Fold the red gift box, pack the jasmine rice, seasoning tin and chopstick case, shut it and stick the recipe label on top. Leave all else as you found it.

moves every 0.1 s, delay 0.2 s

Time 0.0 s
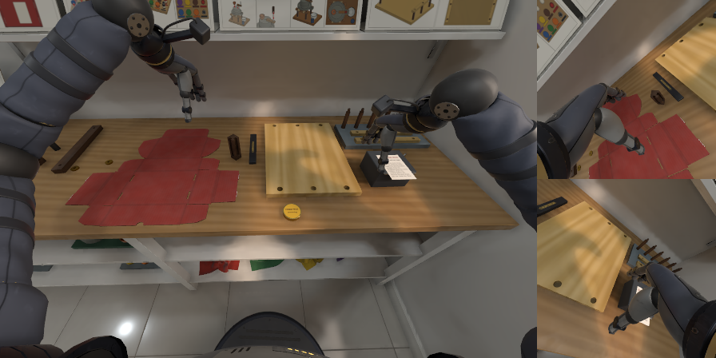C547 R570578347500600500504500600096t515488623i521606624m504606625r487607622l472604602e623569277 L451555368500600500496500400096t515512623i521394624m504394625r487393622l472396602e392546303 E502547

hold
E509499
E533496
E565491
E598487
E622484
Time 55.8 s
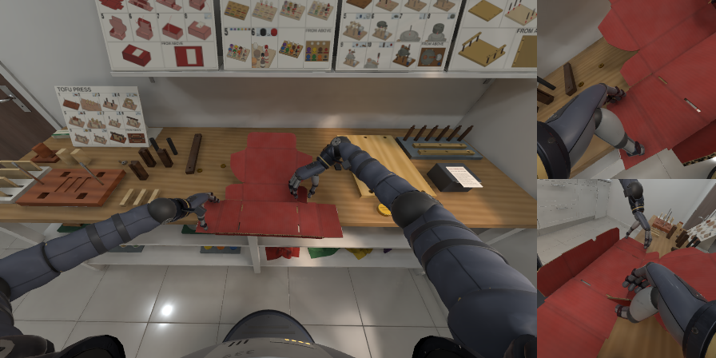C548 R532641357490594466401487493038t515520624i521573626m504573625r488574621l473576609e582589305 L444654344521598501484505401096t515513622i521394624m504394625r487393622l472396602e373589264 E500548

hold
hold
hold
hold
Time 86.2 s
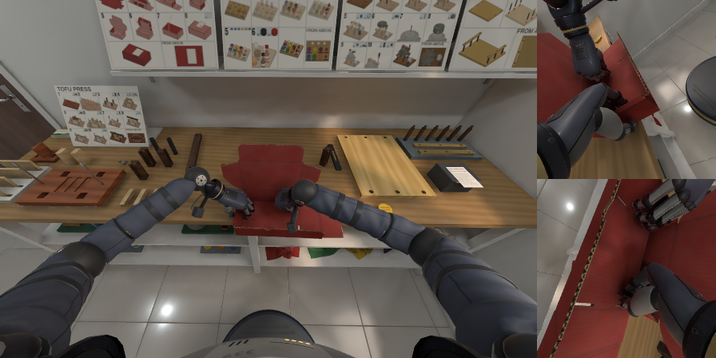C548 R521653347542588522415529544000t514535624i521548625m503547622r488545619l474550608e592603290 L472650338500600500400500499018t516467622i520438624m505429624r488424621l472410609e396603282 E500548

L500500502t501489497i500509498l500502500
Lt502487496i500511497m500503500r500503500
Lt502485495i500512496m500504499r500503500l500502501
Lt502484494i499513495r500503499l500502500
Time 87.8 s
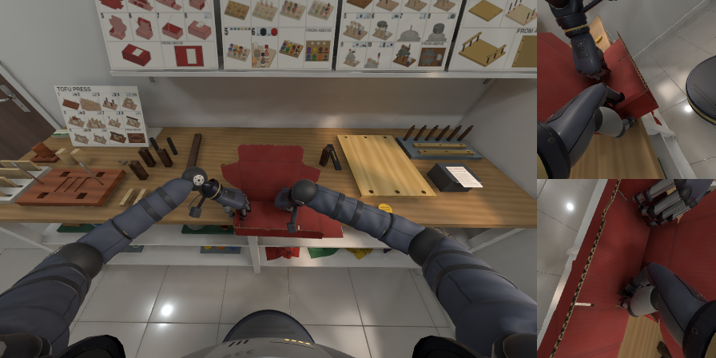C548 R521653347542588522415529544000t514535624i521548625m503547622r488545619l474550608e591603290 L471650339501600500400501499004t519460622i529443625m505440623r488438620l473417609e395603282 E500548

Lt501472485i490522489r500503499
Lt501471485i492524488l500501500
Lt501485494i497513495m500503499r500502500
Lt502500500i502501500m500500499r501500500l500499500
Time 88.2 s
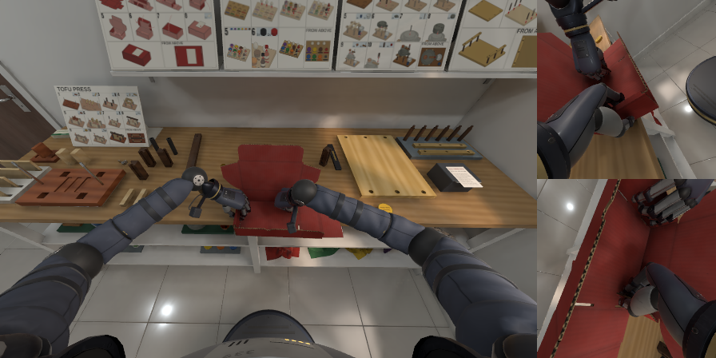C548 R521653347542588522415529544000t514535624i521548625m503547622r488545619l474550608e591603290 L471650338501600500400501499004t517460622i523442625m504440623r488439621l473418609e395603282 E500548

Lt502502500i503499500m500499500r500498500l500497500
Lt501503500i502498500m500498500r500497500l500496500
Lt501504500i502497499m500497500r500496500l500496500
Lt499508501i501491500m500492501r500493500l501497500
Lt498509501i499490499m500490501r500495500
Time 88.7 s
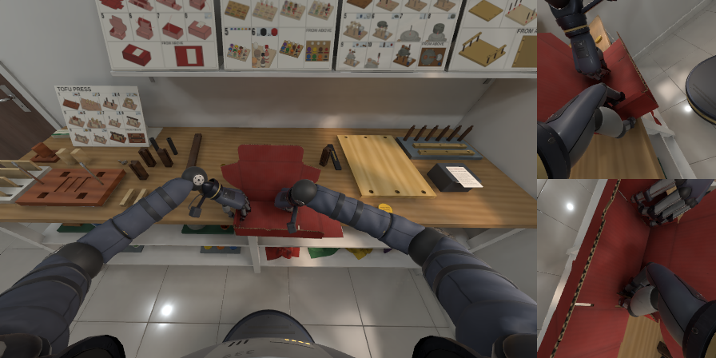C548 R521653347542588522415529544000t514535624i521548625m503547622r488545619l474550608e591603290 L470650338500600500400500499011t518464623i526439626m504437623r488436621l472414609e395603282 E500548

Lt497508501i496493500m500494501l500499500
Lt498506501i495498500m500500501l499500500
Ll499502500
Li498501500l500505500
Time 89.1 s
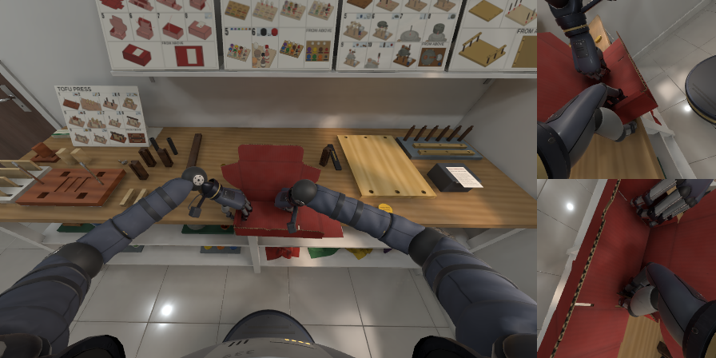C548 R521653347542588522415529544000t514535624i521548625m503547622r488545619l474550608e592603290 L470650338500600500400500499030t516474624i523429625m504429625r488431621l473412609e395603282 E500548

Lt499501500i499501500l500507500
L500492502
L500476502l499505500
L500465502l500506500
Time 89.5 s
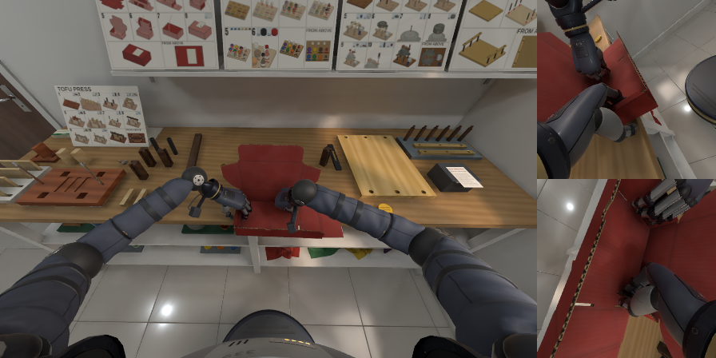C548 R521653347542588522415529544000t514535624i521548625m503547622r488545619l474550608e592603290 L470648338500600500400500499030t515475624i521431625m504431625r488431621l472419610e395602282 E500548

L501462502l500507500
L497474504500500496500l501506500
L490494507499500489500
L487511508499500487500
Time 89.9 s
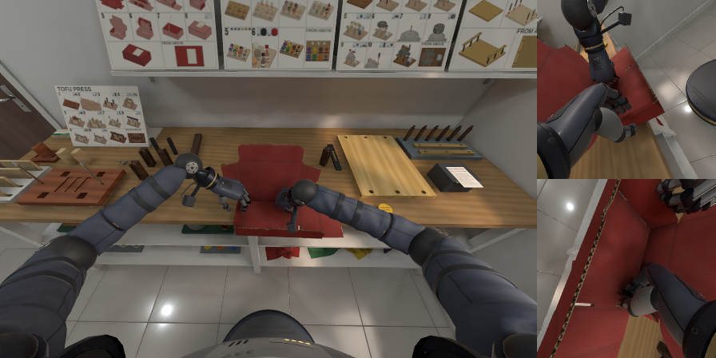C548 R521653347542588522415529544000t514535624i521548625m503547622r488545619l474550608e591603290 L470634339502600501400502499030t515476624i521431625m504431625r488431621l472427610e393598284 E500548

L491516506
L497513503
hold
hold
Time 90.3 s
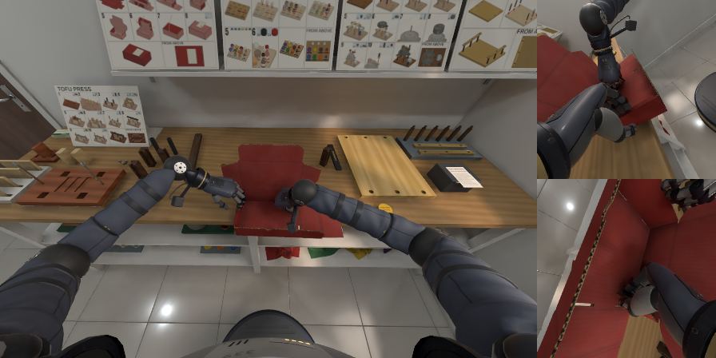C548 R521653348542588522415529544000t514535624i521548625m503547622r488545619l474550608e591603290 L467637341515599500401515499031t515476624i521430625m504430625r488431621l473428610e391600280 E500548

Lm499501501
Li500501500
hold
Lm500501502
L497503502
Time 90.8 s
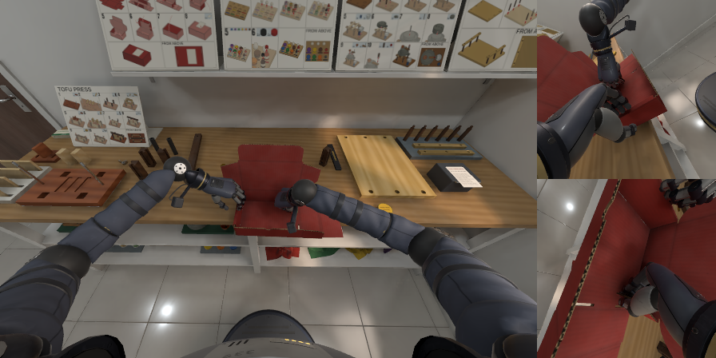C548 R521653348542588522415529544000t514535624i521548625m503547622r488545619l474550608e591603290 L467637341515599501401515499031t515476624i521430625m504430624r488431621l473428610e391600280 E500548

L496495502
L497491503i500502500
Li500501500m500503499
L500499502m500501499
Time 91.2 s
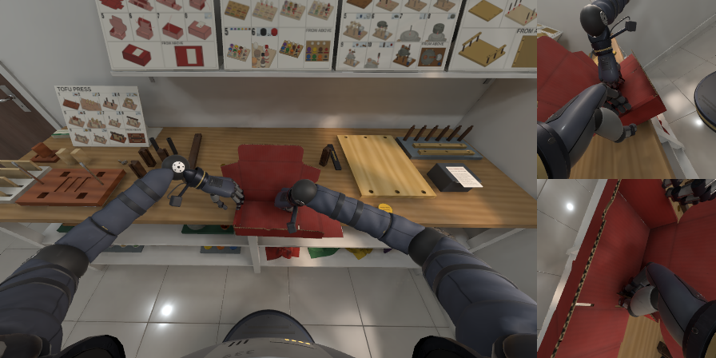C548 R521653347542588522415529544000t514535624i521548625m503547622r488545619l474550608e592603290 L466634340514599500401514499030t515476624i521431625m504430627r488431621l473428610e390599280 E500548

Lm500500499
hold
hold
R504511498t503525491i499488495m501498499 L510492501500500501500i500499500
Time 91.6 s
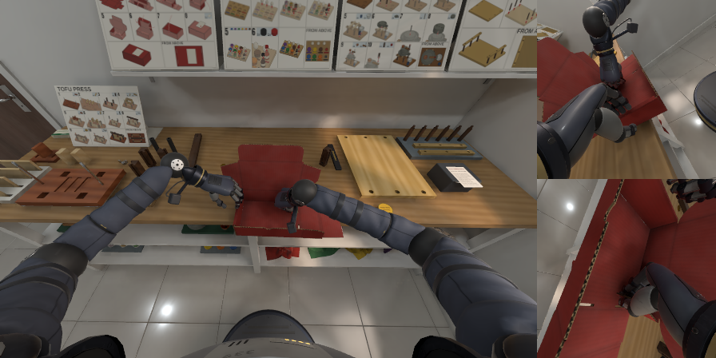C548 R521653347542588522415529544000t514535624i521548625m503547622r488545619l474550608e592603290 L466634340514599500401514499030t515476624i521431625m504431625r488431621l473428610e390599280 E500548

R504507498t500501500i500499500m500499500l500501500 L522485501500499503500
R503503498t499499500i499501500m500502500r500502500l499502500 L538492500500498506500
R502500498t499499499i497504500m499503500r500504500 L549504498499498509500
R501498499t499499499i500507501m499505500r500505500l499504500 L546516497500498508500
